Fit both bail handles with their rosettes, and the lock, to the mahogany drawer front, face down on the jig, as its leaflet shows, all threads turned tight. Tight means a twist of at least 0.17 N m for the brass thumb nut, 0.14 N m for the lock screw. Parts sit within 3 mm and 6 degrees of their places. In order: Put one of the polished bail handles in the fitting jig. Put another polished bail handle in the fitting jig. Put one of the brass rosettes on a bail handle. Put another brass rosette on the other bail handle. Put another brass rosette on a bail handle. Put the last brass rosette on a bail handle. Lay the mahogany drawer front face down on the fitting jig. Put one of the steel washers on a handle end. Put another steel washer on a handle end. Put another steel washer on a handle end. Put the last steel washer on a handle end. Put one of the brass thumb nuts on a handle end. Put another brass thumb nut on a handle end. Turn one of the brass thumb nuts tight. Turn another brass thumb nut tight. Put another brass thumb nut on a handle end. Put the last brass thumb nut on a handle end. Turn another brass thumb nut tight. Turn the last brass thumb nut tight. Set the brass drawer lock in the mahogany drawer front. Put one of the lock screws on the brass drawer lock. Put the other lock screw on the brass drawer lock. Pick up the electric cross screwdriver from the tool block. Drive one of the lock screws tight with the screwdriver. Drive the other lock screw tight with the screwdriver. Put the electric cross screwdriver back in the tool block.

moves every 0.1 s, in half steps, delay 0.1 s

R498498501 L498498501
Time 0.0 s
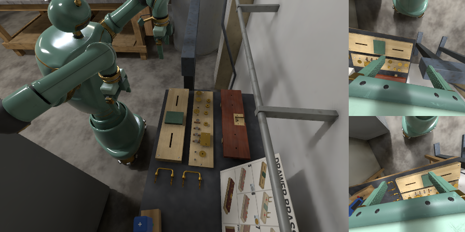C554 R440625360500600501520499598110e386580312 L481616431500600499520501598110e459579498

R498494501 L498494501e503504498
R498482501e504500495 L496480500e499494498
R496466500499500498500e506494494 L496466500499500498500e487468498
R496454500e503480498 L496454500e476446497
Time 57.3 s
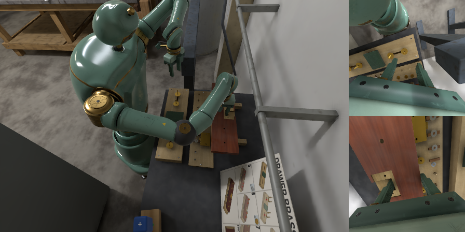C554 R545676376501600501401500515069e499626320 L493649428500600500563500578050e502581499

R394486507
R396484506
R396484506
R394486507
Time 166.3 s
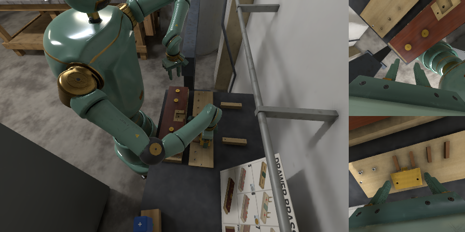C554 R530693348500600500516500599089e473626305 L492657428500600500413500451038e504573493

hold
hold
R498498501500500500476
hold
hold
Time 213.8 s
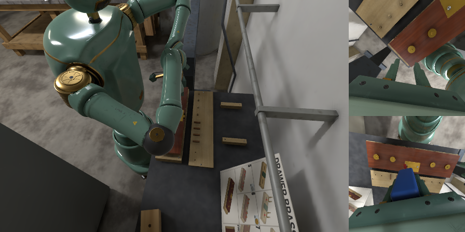C554 R493643373499600500477499597042e482602303 L494666430500600500413500451038e505580494

R497464495
R493436481500502500500
R487438451500504500500
R482458418500504500500e447474428
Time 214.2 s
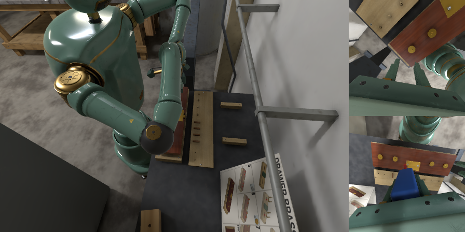C554 R492634370499600501478499598042e481596301 L494666431500600500413500451038e505580494

R477480398e428496415
R476496392498504501500e414506415
R476502392
R474502392498504501500
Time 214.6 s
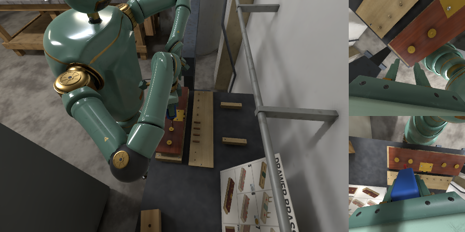C554 R488631348499600501481499598042e466594284 L494666430500600500413500451038e505580494

R473502391
R475502390498504501500
R476502392498504501500
R476502392498504501500
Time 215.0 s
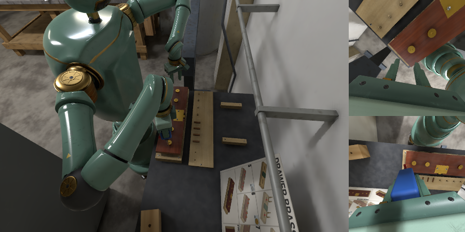C554 R482632324499600501483499599042e442594270 L494666430500600500413500451038e505580495

R473502391
R473502391498504501500
R475502390
R476504392499504498500
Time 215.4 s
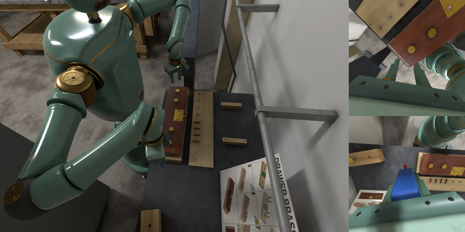C554 R477633301499600501486499599042e418590265 L494666430500600500413500451038e505580494

R476506392499504498500
R474510392498504501500
R474512392498504501500
R474514392
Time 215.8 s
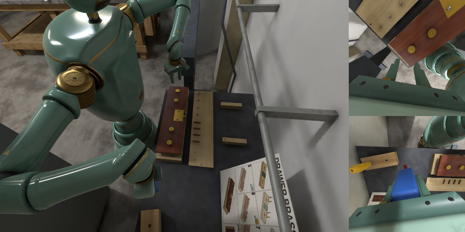C554 R472635277500600502488498599042e402585267 L494666430500600500413500451038e505580494

R473514395497504499500
R474514401
R479510421
R487506446500502500500
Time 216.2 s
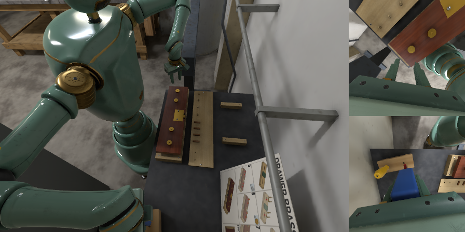C554 R467639255500600501490499600042e396583268 L494666430501600500413500451038e505580494

R493502472
hold
hold
hold
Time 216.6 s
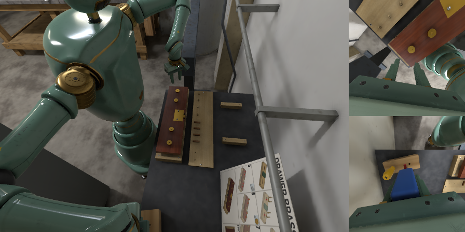C554 R465640250500600501491499600042e396583268 L494666430500600500413500451038e505580494

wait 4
R501498502
hold
hold
hold
R499510516
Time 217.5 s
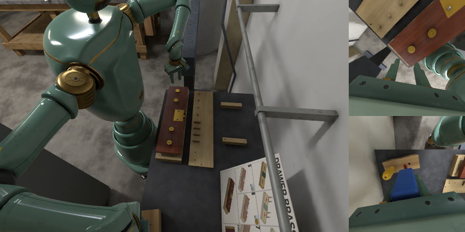C554 R466640250500600501491499600042e396583268 L494666430500600500413500451038e505580494

R498524528e494506501
R496524520
R499516507
R498518501
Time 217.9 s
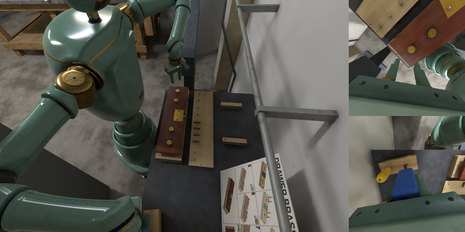C554 R466644254500600501491499600042e395584268 L494666430500600500413500451038e505579494

R498522501
R500530500
R501540502
R501546502500500500500
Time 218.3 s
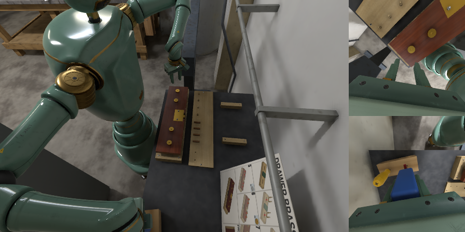C554 R466650254500600501491499600042e396584268 L493666430500600500413500451038e505580494

R499544503
R499532503
R498520501
R498510501
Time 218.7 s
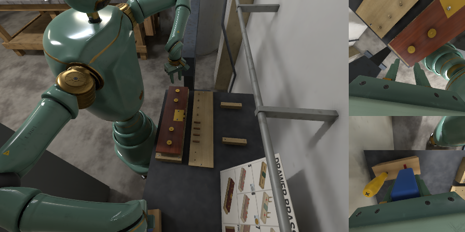C554 R466660254500600500491500600042e398585268 L494666430500600500413500451038e505580494

hold
R501496502
hold
R499498503500500500520
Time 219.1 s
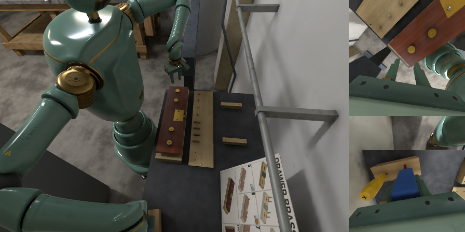C554 R466662254500600500491500600042e398585268 L494666430500600500413500451038e505579494

hold
R500498500
hold
hold
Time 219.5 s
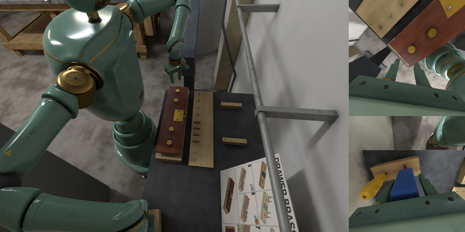C554 R466661254500600500491500600062e398585267 L494666430501600500413500451038e505579494

hold
R498494501
R498466501
R498432501
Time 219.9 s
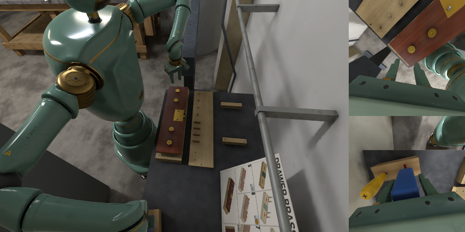C554 R466661254500600500491500600062e398585268 L494666430500600500413500451038e505580494

R499408503
R501398506e488496503
R507408532
R513426558
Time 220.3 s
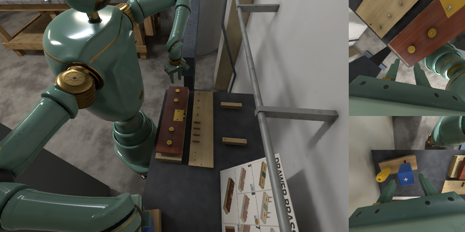C554 R466640255500600500491500600062e395583268 L493666430500600500413500451038e505580494

R514448566
R513468558
R508486534
R502496513
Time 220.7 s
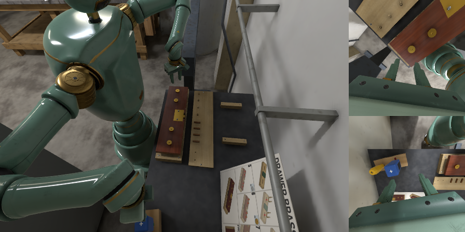C554 R469630268500600500491500600062e396583268 L494666430501600500413500451038e505580494

hold
hold
hold
hold
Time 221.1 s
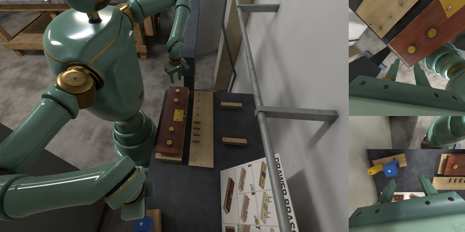C554 R469630268500600500491500600062e397583268 L494666430501600500413500451038e505580494

hold
hold
hold
hold
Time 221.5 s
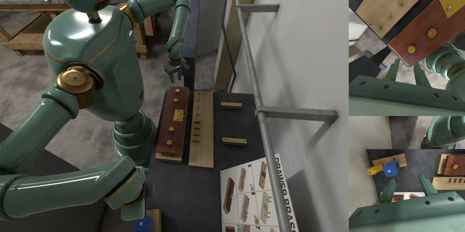C554 R469630268500600501491499600062e397583268 L494666430500600500413500451038e505580494

done
